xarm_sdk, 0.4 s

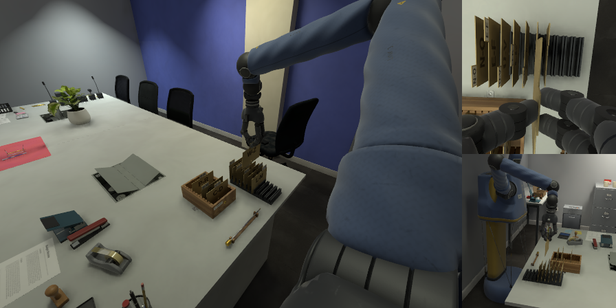R 626 -711 1067, -5 -3 -100, -99 -9 5, 0, tips 0 -10 175, 15 8 177, -15 8 177. Base. Head -44 31. Camera 118 -72 1490, 61 -60 -52, -70 -72 0
arm.set_servo_cartesian([626.2, -711.4, 1066.9, 177.0, -1.6, -84.8])
arm.set_gripper_position(0)
arm.move_thumb(0.0, -10.2, 175.1)
arm.move_index(15.2, 7.8, 177.0)
arm.move_middle(-15.2, 7.8, 177.5)
base.move(0.0, 0.0, 0.0)
head.move(-44.3, 30.7)

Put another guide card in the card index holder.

arm.set_servo_cartesian([700.8, -636.0, 1066.9, 177.1, -1.9, -84.8])
arm.move_thumb(0.0, 15.5, 159.9)
arm.move_index(15.2, -13.3, 166.5)
arm.move_middle(-15.2, -13.6, 166.8)
head.move(-44.2, 30.7)
